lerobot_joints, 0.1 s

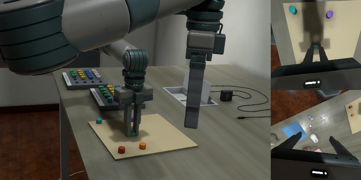R joints 104 44 -87 80 -82 104 -126, 673 -342 283, 0 0 -100, 29 96 0, 128. L joints 78 28 -87 102 79 -89 9, 586 99 22, 0 1 -100, 90 43 0, 21. Torso joints 609. Base. Camera 491 -1001 534, 9 95 -31, 100 -7 5
{"right_j1.pos": 104.4, "right_j2.pos": 44.1, "right_j3.pos": -87.3, "right_j4.pos": 80.2, "right_j5.pos": -81.8, "right_j6.pos": 103.9, "right_j7.pos": -126.0, "right_grip.pos": 100, "left_j1.pos": 78.0, "left_j2.pos": 28.0, "left_j3.pos": -87.3, "left_j4.pos": 101.8, "left_j5.pos": 78.7, "left_j6.pos": -89.4, "left_j7.pos": 9.4, "left_grip.pos": 17, "t1.pos": 609.0, "forward.pos": 0.0, "left.pos": 0.0, "turn_left.pos": 0.0}

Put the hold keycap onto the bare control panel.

{"right_j1.pos": 104.4, "right_j2.pos": 44.1, "right_j3.pos": -87.3, "right_j4.pos": 80.2, "right_j5.pos": -81.8, "right_j6.pos": 103.9, "right_j7.pos": -126.0, "right_grip.pos": 100, "left_j1.pos": 78.3, "left_j2.pos": 28.1, "left_j3.pos": -87.2, "left_j4.pos": 102.1, "left_j5.pos": 79.0, "left_j6.pos": -89.7, "left_j7.pos": 9.5, "left_grip.pos": 0, "t1.pos": 609.0, "forward.pos": 0.0, "left.pos": 0.0, "turn_left.pos": 0.0}
